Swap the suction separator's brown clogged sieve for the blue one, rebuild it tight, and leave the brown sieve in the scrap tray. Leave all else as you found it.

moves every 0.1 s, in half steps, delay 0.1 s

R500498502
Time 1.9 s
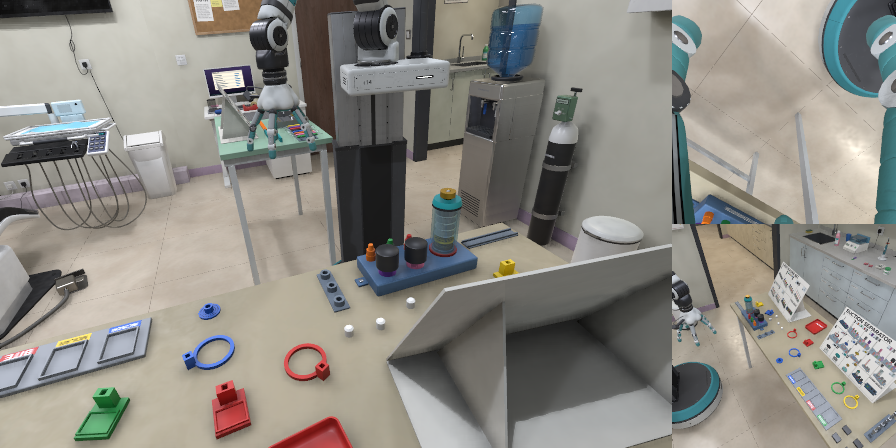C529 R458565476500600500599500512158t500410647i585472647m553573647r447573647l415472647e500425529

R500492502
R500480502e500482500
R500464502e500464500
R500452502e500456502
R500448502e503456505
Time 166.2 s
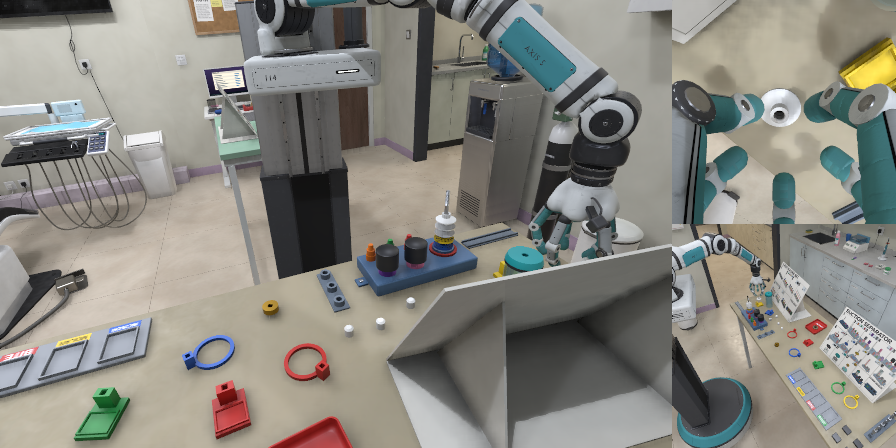C529 R600602383500600501476499597056t500464646i534489646m521529646r479529646l466489646e534484438

hold
hold
hold
R498498500
R498506500t500503500i497501500m498497500r502497500l503501500
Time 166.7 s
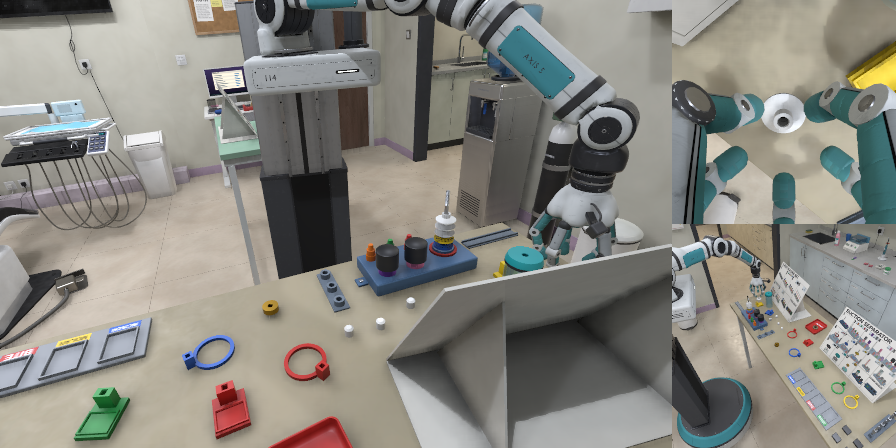C529 R600604383500600500476500597056t500464646i534489646m521529646r479529646l466489646e534485438

R498514502t500507500i493502500m496494500r504494500l506502500
R498522502t500510500i491503500m494492500r506492500l509503500
R498526502t500511500i489503500m493491500r507491500l511503500
R497524503t500511500i489504500m493491500r507491500l511504500
R497518503t500511500i489504500m493490500r507490500l511504500
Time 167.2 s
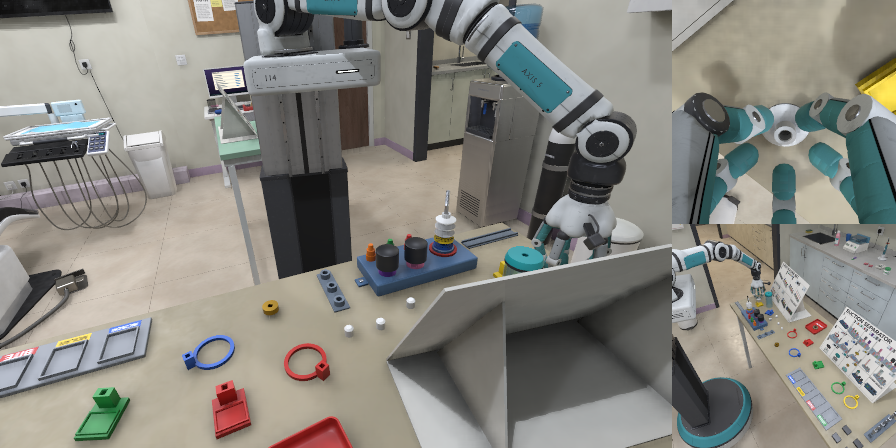C529 R600609383500600500476500597034t500476647i524492647m515520647r485520647l475492647e534491438

R498512502t500505500i495502500m497495500r503495500l505502500
R497508503t500504500i495501500m496495500r503495500l505502500
Rt500502499i496501498m498497498r502497498l503501498
Rt500506497i492503496m495493496r505493496l508502496
R498500502t500510495i487504492m492489492r508489492l512504493
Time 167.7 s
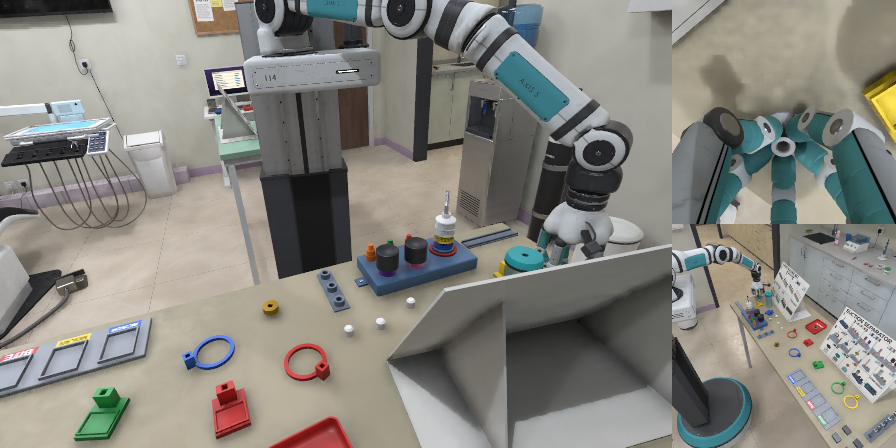C529 R600612383500600500476500597015t500485646i515495646m509512646r491512646l485495646e534495438

Rl512504493
Rt500508496i490503494m494492495r507491494l509503495
Rt500509495i489504494m494492494r508490493l511503494
Ri487504493m493490493r508489492l512503493
hold
Rt500510495m493491494
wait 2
R497480503
R495458503
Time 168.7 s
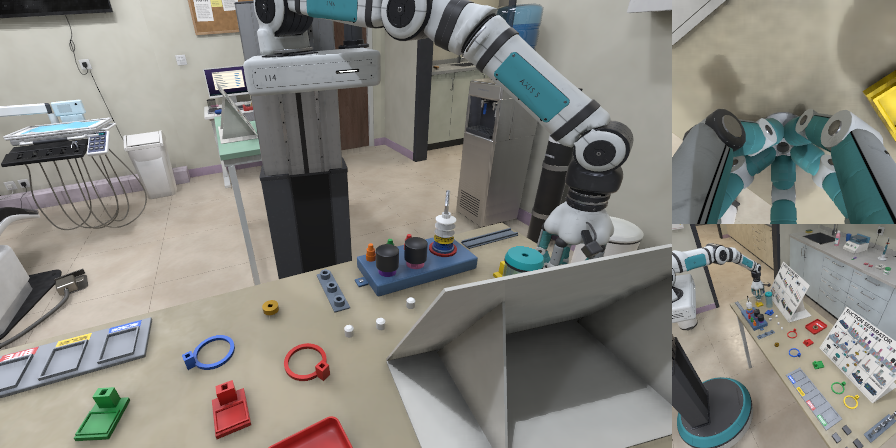C529 R600612383500600500476500597011t500486646i513495645m507511645r491511645l486496645e534495438

R487428505t500506496i493503496m496495497r505493496l508502496
R474410510m497495497l507502496
R459406517500502500500m496494496l508502496
R440414526500504500500t500508496i490503495m495492495r507491494l510502495
R425420531500504500500t500507496i491503495l509502495
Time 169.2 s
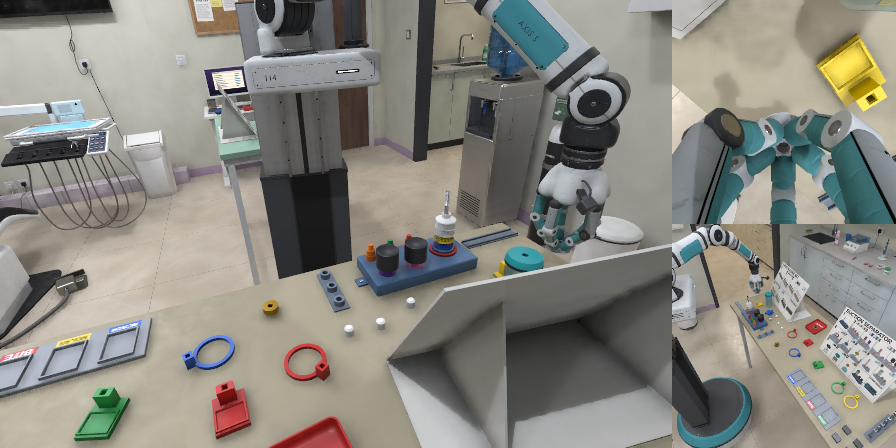C529 R594592386501600500477500597012t500486646i513496645m508511646r491512646l486496645e532470438

R412426536500506502500t500508495i490503494m494491494r508490493l511503494
R398432541502506502500t500509495i488504493m493490493r509488492l512503493
R393438544502506502500
R391444545500508502500
R391450545500510502500
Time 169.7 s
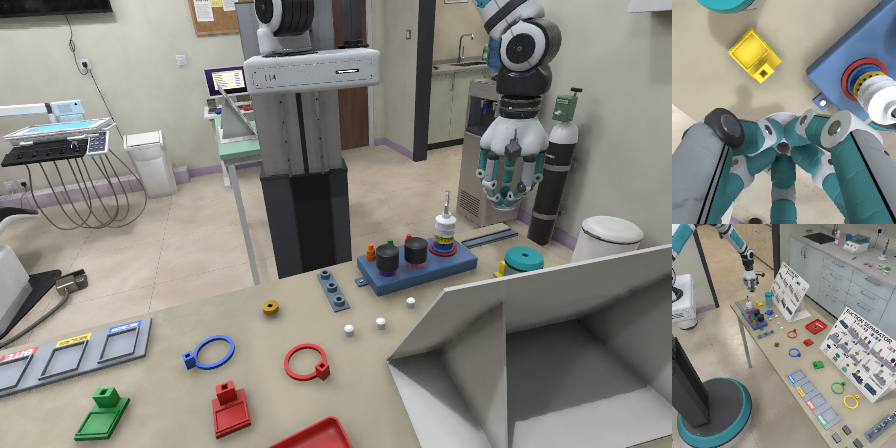C529 R568573396501600500482500598011t500486646i513496646m507511645r491511646l487496645e519438444

R398456541502510502500t500510495
R421474532502508502500
R449492520
R477508509500502502500t500509495i489504494m494491495r508490493
R493516504t500506497i493503496m497495497r505493495l507502496
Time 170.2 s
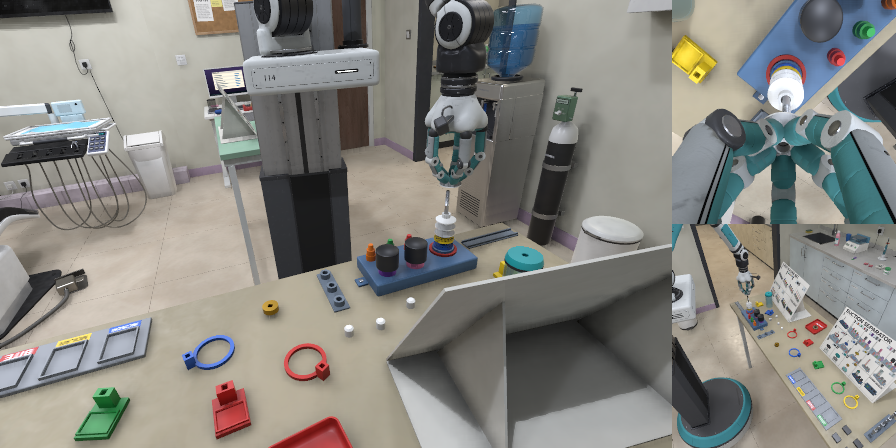C529 R548566405501600500489500599011t500487646i513496646m507511645r491511646l487496645e507422450

Rr505493496
R498500500
Rt500505497i494502497l506501497
Rm497495497
R497500503r505493496
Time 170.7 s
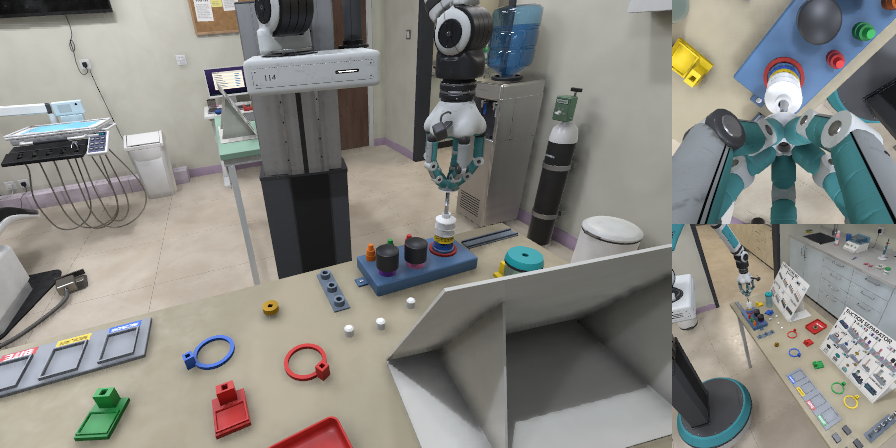C529 R548568405500600500489500599012t500486646i513496646m508511646r491512646l486496645e507423449

R497504503
R496506501
R498508500
R498508502
R497508503t500506497i493503496r505493495l507501496
